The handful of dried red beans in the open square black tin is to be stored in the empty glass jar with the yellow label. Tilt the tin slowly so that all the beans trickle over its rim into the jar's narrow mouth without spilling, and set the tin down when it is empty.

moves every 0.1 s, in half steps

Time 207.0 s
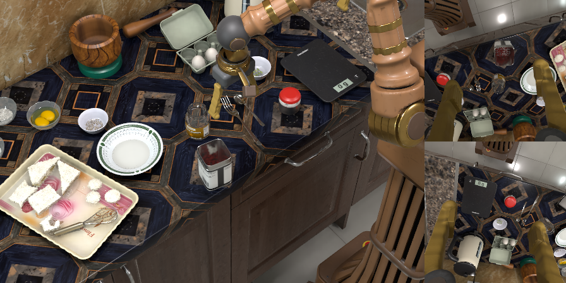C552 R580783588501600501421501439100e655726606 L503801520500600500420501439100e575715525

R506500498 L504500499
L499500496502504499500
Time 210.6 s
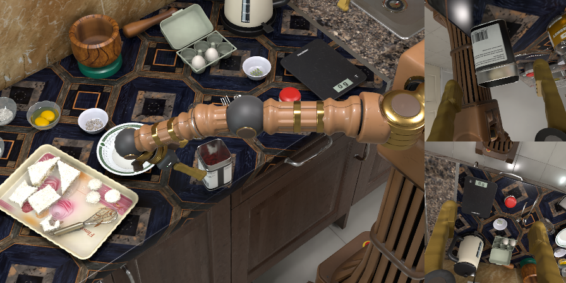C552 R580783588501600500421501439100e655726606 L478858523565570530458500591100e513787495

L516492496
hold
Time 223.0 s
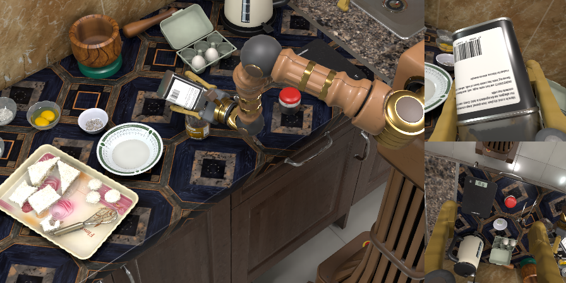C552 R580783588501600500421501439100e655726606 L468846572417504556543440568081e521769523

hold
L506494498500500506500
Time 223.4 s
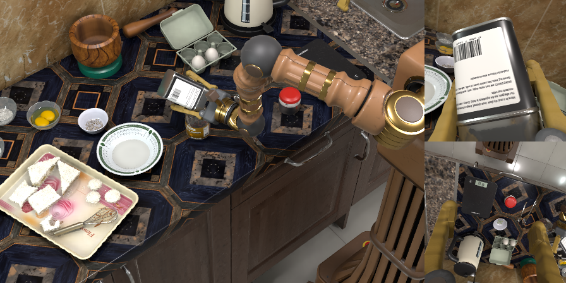C552 R580783588501600500421501439100e655726606 L468846572417502556544441568081e522769523

L505496496500500506500
L507496495500500506500
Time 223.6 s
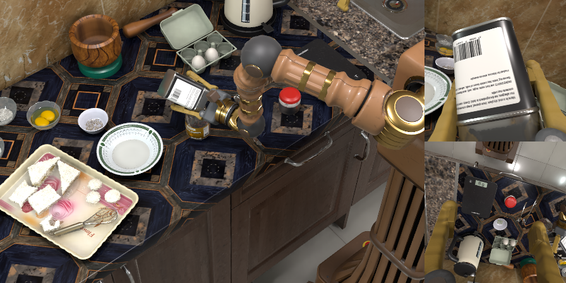C552 R580783588501600500421501439100e655726606 L468845572417500556545442568081e522770524

L507496497501500508500
L507496495501500508500
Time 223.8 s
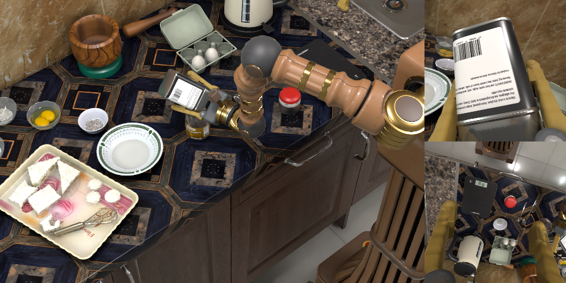C552 R580783588501600500421501439100e655726606 L469845572417498556546443568081e522771524

L507494497501500508500
L507494495501500508500
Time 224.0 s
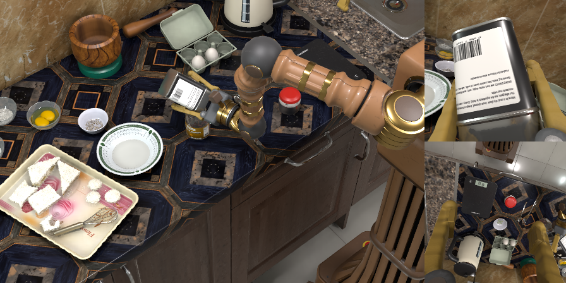C552 R580783588501600500421501439100e655726606 L469845572417497556548444568081e522772525

L507494497500500511500
L507496497
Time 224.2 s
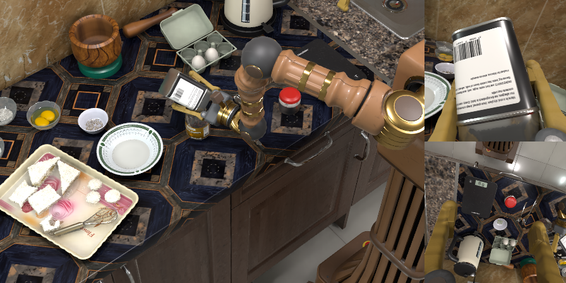C552 R580783588501600500421501439100e655726606 L469845572417494556549445568081e522772525

L507496497500500506500
hold
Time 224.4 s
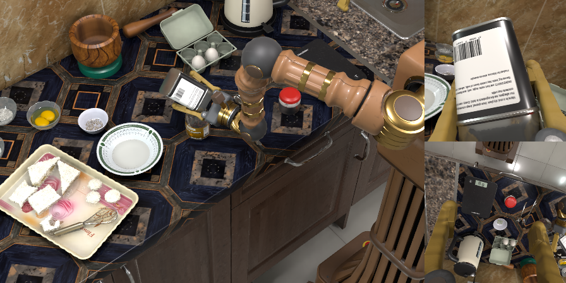C552 R580783588501600500421501439100e655726606 L470845572417493556550446568081e522773526

hold
hold
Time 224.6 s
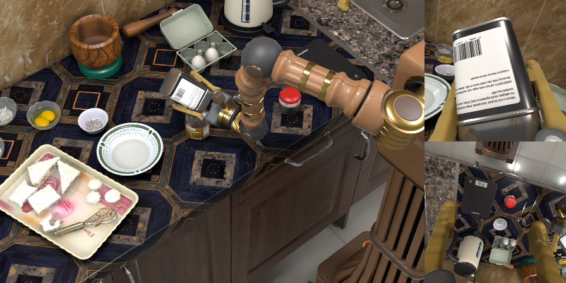C552 R580783588501600500421501439100e655726606 L470845572417493556550446568081e522773526

L497488497499502492500
L494480496499502479500e498468484
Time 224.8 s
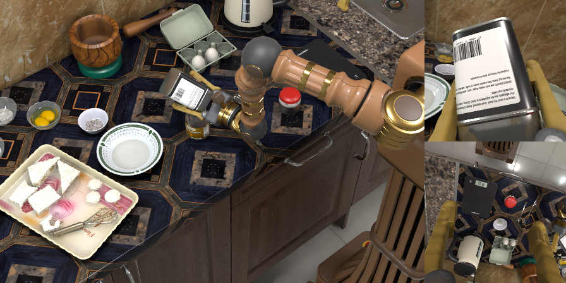C552 R580783588501600500421501439100e655726606 L470844572417495556549445567081e522773526

L493474494498502467500e497446469
L497476491495502459500
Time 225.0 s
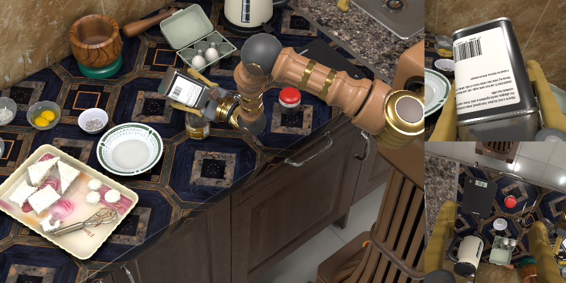C552 R580783588501600500421501439100e655726606 L469842572417503556543440567081e522767523

L500480487496502455500
L501484487495504453500
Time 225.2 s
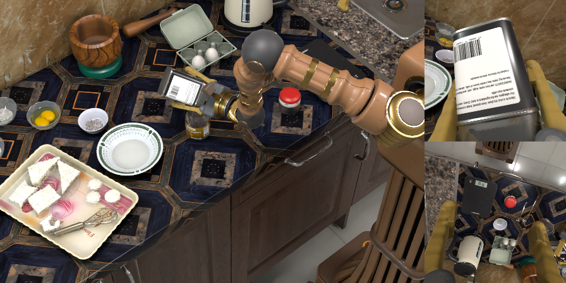C552 R580783588501600500421501439100e655726606 L468841571419515557536436568081e522761518

L504486483495504451500
L505488479495506451500
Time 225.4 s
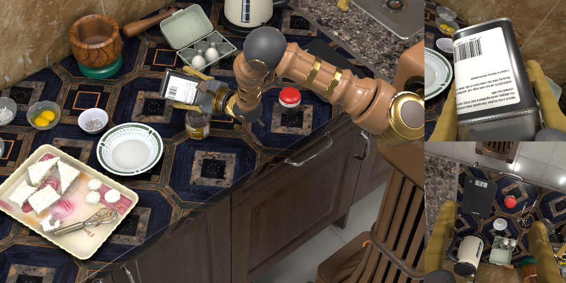C552 R580783588501600500421501439100e655726606 L469841571422524557529433568081e523754513

L510488475495506453500
L510490471493506453500e503466445
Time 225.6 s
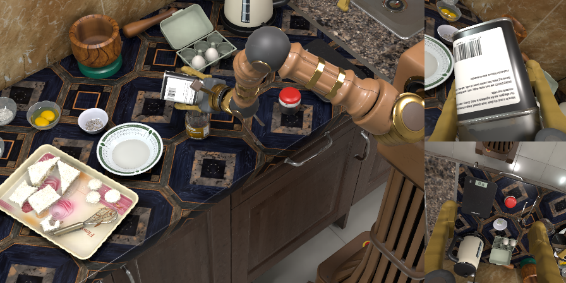C552 R580783588501600500421501439100e655726606 L469840569429538559519430569081e524749508

L513492467493506453500e503474445
L517492466493508453500
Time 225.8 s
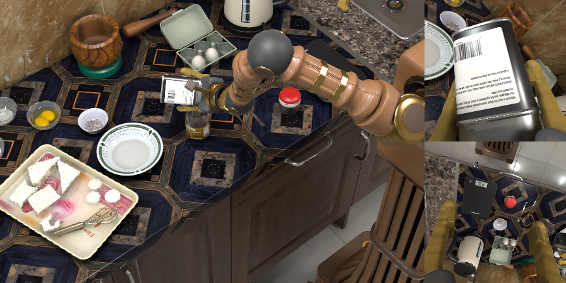C552 R580783588501600500421501439100e655726606 L470839566435549559510429570081e524745501

L520494461493508452500
L521496458491508452500
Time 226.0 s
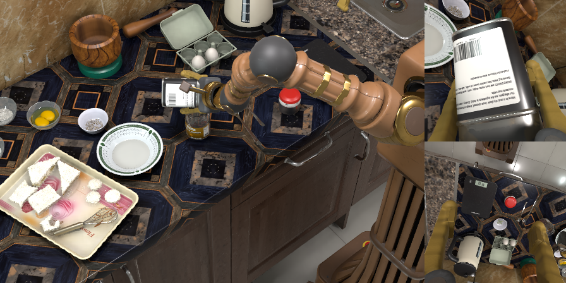C552 R580783588501600500421501439100e655726606 L472839564445558559502430571081e525743494

L522498456491506452500
L524500455491506454500
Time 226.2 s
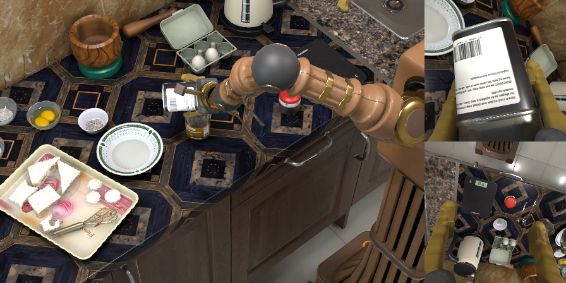C552 R580783588501600500421501439100e655726606 L473840560454567559494432573081e526741487

L525502452491506454500
L528504449490506455500
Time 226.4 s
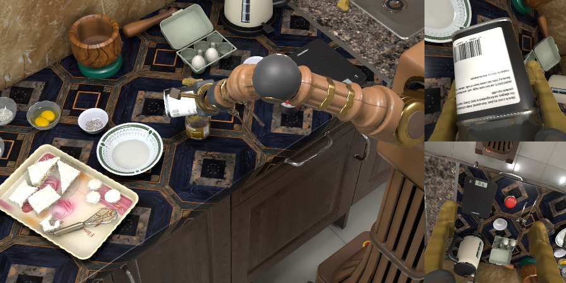C552 R580783588501600500421501439100e655726606 L475840557465574558486435574081e526742480

L530506448489508453500
L532506448489508453500
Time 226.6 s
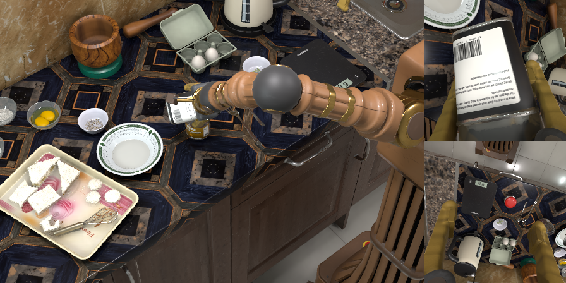C552 R580783588501600500421501439100e655726606 L478841553476579556479440577081e526744475

L530508448489506453500
L530510448489506453500e477538506
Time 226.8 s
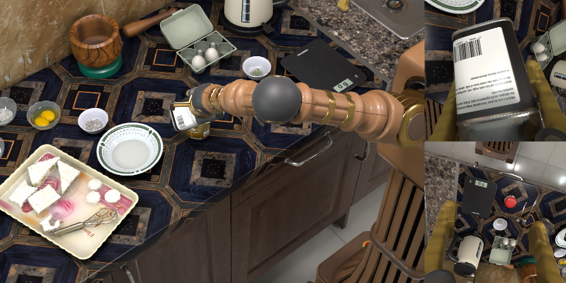C552 R580783588501600500421501439100e655726606 L479842550486583555474444578081e526746470

L530512448487506454500
L532514450487506454500
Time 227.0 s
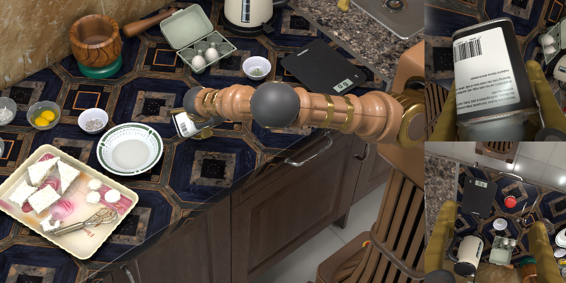C552 R580783588501600500421501439100e655726606 L482843546498585552468450581081e525748469

L531516450487506454500
L531518452488506455500
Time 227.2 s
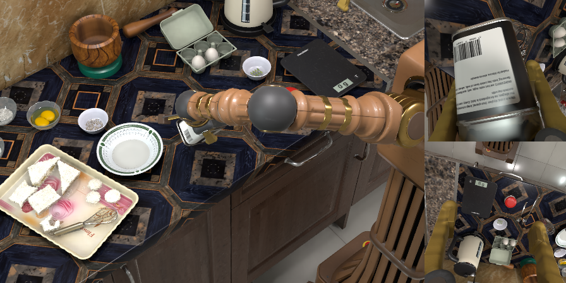C552 R580783588501600500421501439100e655726606 L485845542514587548462460583081e524751469

L528518455488508455500
L529520457486508456500
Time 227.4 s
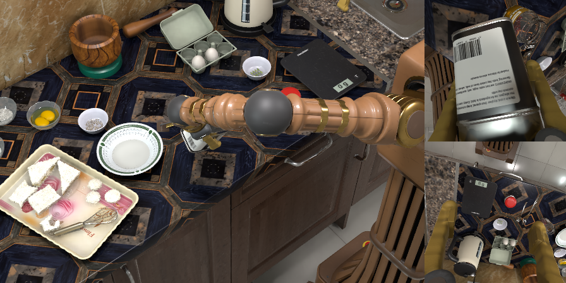C552 R580783588501600500421501439100e655726606 L487847538526586545459468586081e522754469

L526522461485506454500
L525526463485506454500
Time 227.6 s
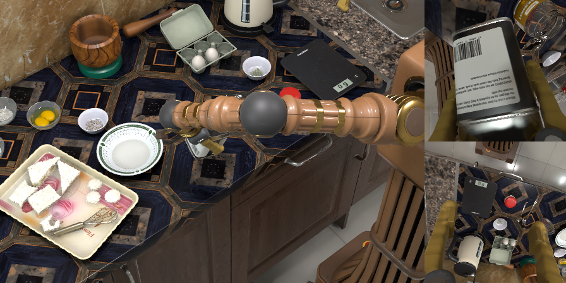C552 R580783588500600500421501439100e655726606 L489850536539583540457477587081e520757472

L522530466485504454500
L523538470484504457500
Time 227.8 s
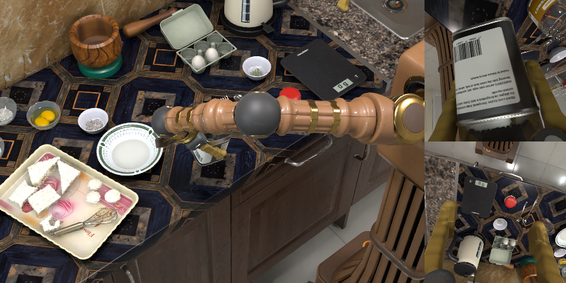C552 R580783588500600500421501439100e655726606 L490853533550579536456487589081e517762475

L520560473486504463500
L519582476489502470500
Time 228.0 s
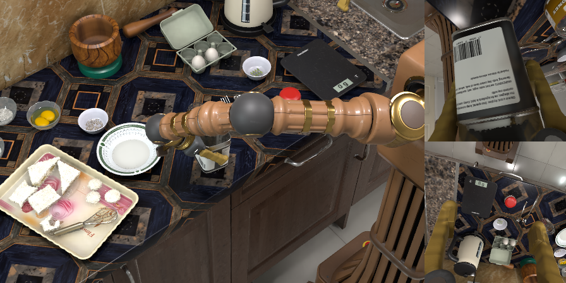C552 R580783588500600501421501439100e655726606 L491858532559574532456496590081e515768480

L514592480
L510588486
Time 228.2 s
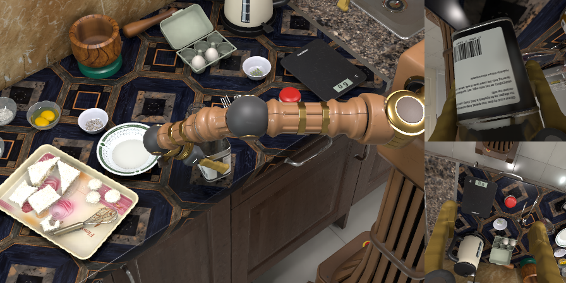C552 R580783588500600500421501439100e655726606 L492866530563571531456500590081e513776485

L507566491
L506542493
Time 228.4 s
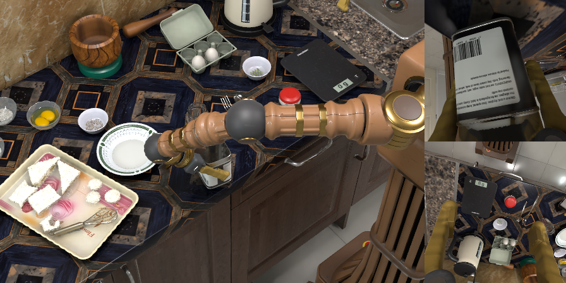C552 R580783588500600500421501439100e655726606 L492871530564571531456500590081e513781487

hold
L504504494
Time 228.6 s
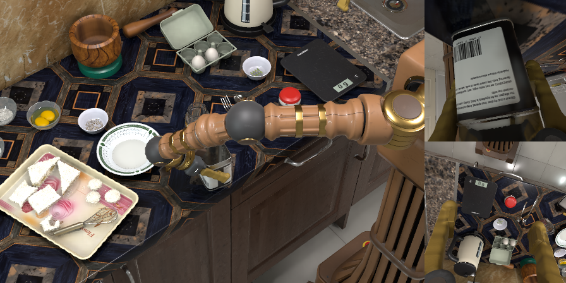C552 R580783588501600500421501439100e655726606 L493874530563571531456499590081e513783488

hold
hold
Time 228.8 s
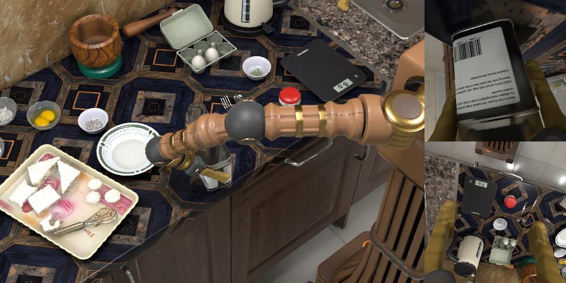C552 R580783588501600500421501439100e655726606 L493874530563571531456499590081e513783488

hold
L504496494499500498519
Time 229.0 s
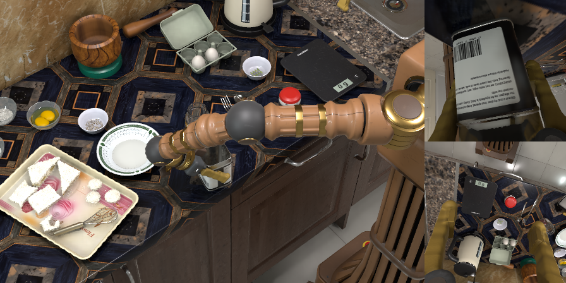C552 R580783588501600500421501439100e655726606 L493874530563571531456500590081e513783488

hold
hold
